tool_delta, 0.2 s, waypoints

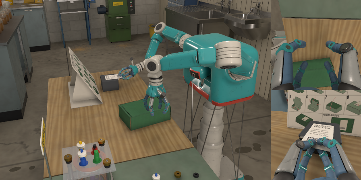R -124 702 1723, -86 20 -47, -22 69 69, 7, tips 0 -10 124, 12 0 124, 0 11 124, -12 0 124. L 72 599 1055, 1 100 -6, -48 -5 -88, 63, tips 0 38 123, 38 0 123, 0 -38 123, -39 0 124. Base. Camera 777, -1 43 90, 100 3 0

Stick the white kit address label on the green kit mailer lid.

R500500500500500500493t500503500i494500499m500493499r506500499 L500500500500500500499t500499500i500500500m500500500r500500500 B500500500
